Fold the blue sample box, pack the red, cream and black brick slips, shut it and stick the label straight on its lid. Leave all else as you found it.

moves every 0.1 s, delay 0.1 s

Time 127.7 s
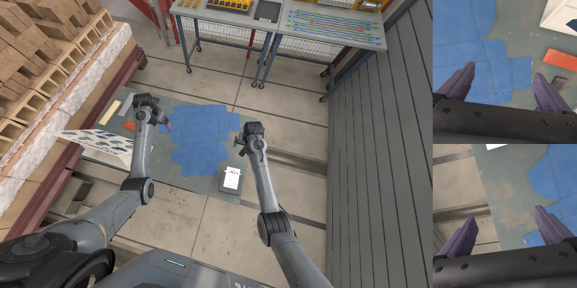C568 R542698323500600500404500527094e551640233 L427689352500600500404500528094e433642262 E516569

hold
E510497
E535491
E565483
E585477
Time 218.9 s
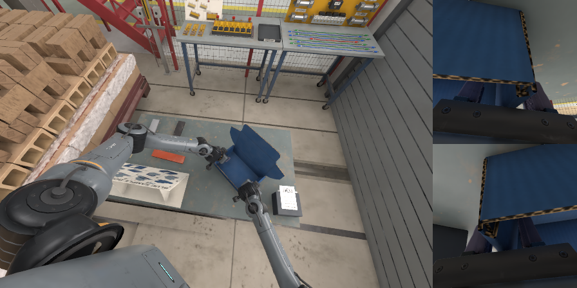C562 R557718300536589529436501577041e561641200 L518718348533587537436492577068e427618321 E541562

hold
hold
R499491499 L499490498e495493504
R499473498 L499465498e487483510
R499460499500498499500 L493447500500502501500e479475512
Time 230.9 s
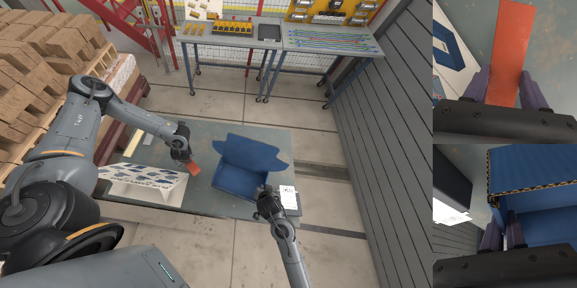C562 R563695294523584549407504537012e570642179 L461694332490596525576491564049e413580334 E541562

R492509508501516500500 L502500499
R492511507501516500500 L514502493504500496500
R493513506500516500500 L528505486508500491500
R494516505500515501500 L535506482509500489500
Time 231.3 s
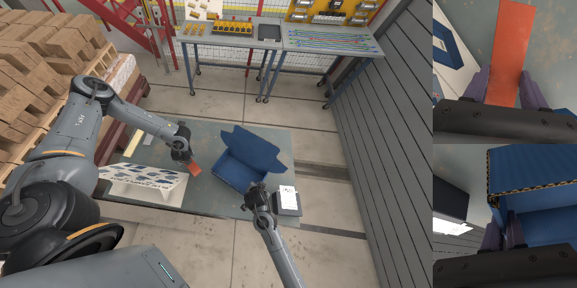C562 R559700297537584540422504562012e567641192 L466695330494595530575485564049e416583334 E541562

R495519504500514501500 L535505483509501489500e524514501
R496517503501509500500 L534505483509501489500e524514501
R498513502 L534505483509500489500e524517500
R500510500 L534505482509500489500e525519498
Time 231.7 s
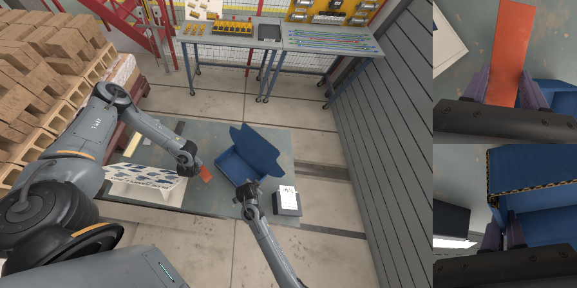C562 R557708299543584534434504575012e563641198 L481698322510590543571464560049e427590334 E541562

R500508499500500500500 L532504484509500490500e526518497
R500504499499500499500 L519502490505500493500e517508498
hold
hold
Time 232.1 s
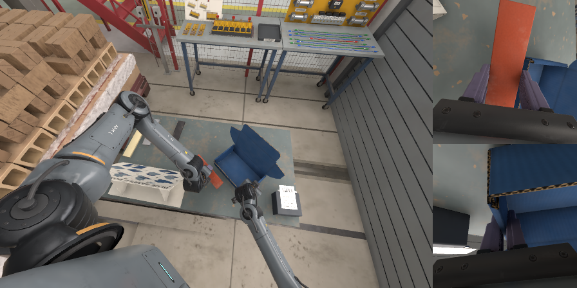C562 R557710299543584534434503575012e563641198 L492700317520583551566450556049e434595334 E541562

L500499500
R499503500500500500510
hold
hold
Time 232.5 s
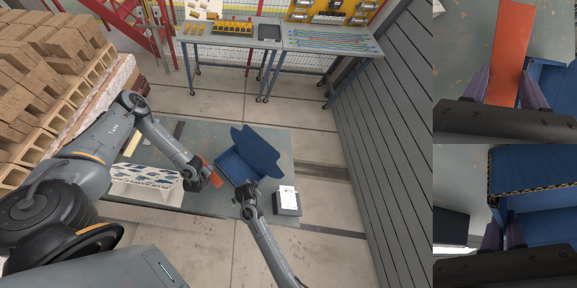C562 R557710299542584534434503575012e563641198 L492699317521584551566450556049e434594334 E541562

hold
hold
R501501499
R502502500499500500500
R505507505497502501500
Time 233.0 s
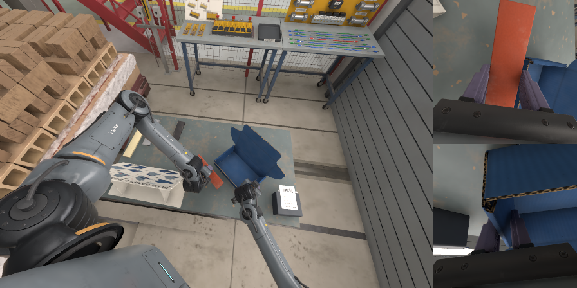C562 R557710299543584534434503575022e562642198 L492699317521584551566450556049e434594334 E541562

R508512508495503502500
R506512506494501500500
R503510500494500497500
R503507498495500496500
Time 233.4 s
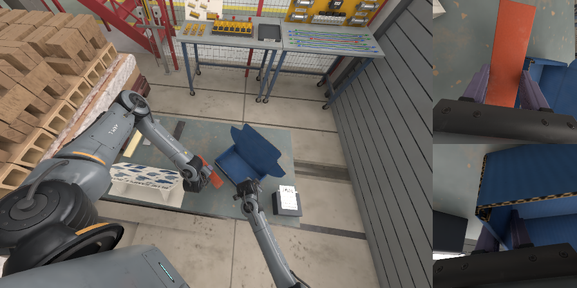C562 R559715301543586526436509576022e558641203 L492699317521584551566450556049e434595334 E541562

R502505498497500497500
hold
R501501499
hold
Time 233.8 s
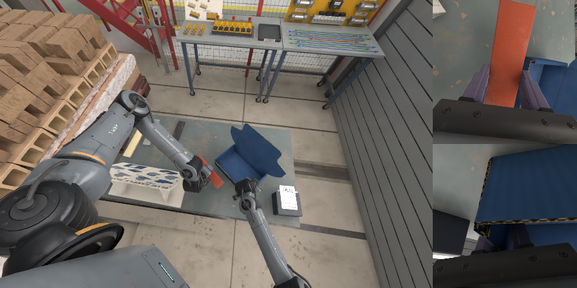C562 R560716300546586523436514576022e557641205 L492699317521584551566450556049e434594334 E541562

hold
R501500500499500500497
hold
hold
hold
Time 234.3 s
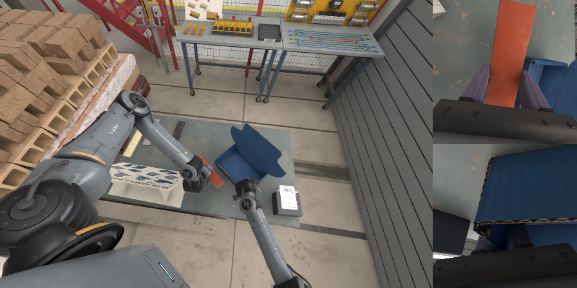C562 R560716300546586523436514575022e557641205 L492699317521584551566450556049e434594334 E541562

hold
R500500500500501499497
hold
hold
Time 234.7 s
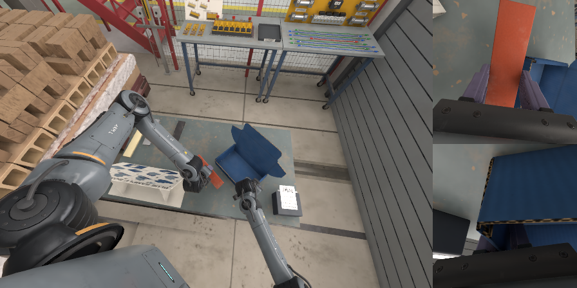C562 R560716300546586523436514576019e557641205 L492699317521584551566450556049e434594334 E541562

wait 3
R500501500499500499500
R500502500
R500504500
R501506500
R501509500
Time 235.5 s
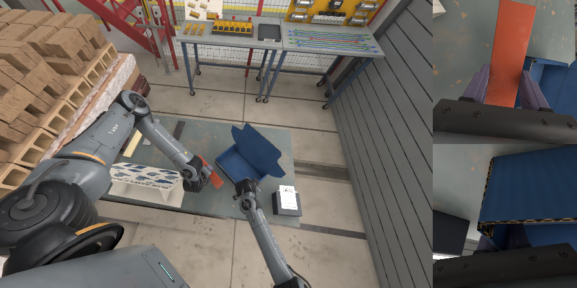C562 R560717300545586523436513576019e557641205 L492699317521584551566450556049e434594334 E541562

R500511499
R500512499
R500513499
R500513499
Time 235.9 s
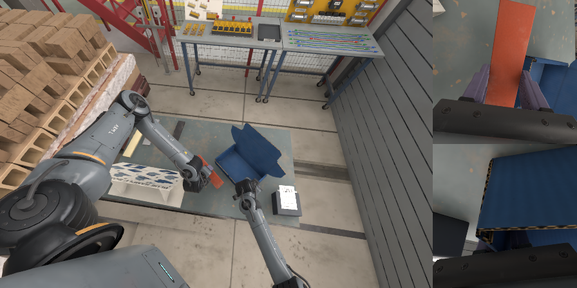C562 R560718301545586524436513576019e556641205 L492700317521584551566450556049e434595334 E541562

R500513499
hold
hold
R500513499
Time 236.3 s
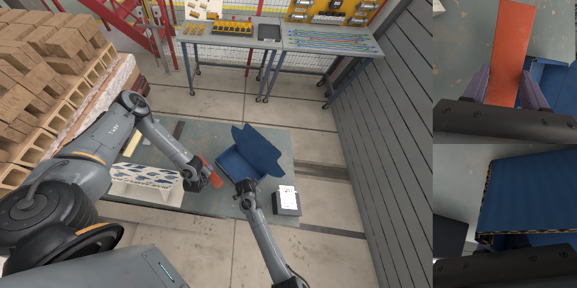C562 R560718301544587523436512576019e556641205 L492700317521584551566450556049e434595334 E541562

R500515499
R500516499
R500517499
R500517499
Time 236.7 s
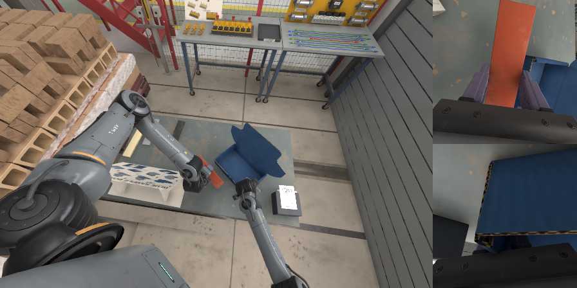C562 R560719300544587523436512576019e556641205 L492700317521584551566450556049e434595334 E541562

R501518499
hold
R498500501500500500500
hold
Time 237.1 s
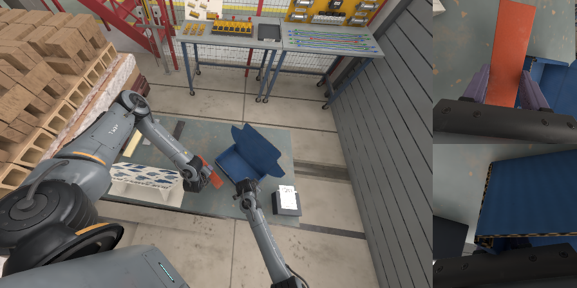C562 R560719300543587523436512576019e555642204 L492700317521584551566450556049e434595334 E541562

R499501501500500498497
R500501500500500497500
hold
R501502501500500497504
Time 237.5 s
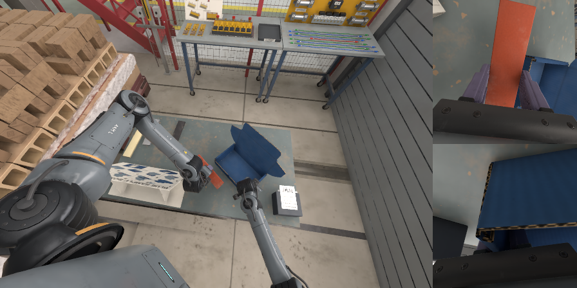C562 R559718301542588523436511576018e555642204 L492699317521584551566450556049e434594334 E541562

R502503502500499494500
R504504504500498492500 L500500500
R504506502
R503508499
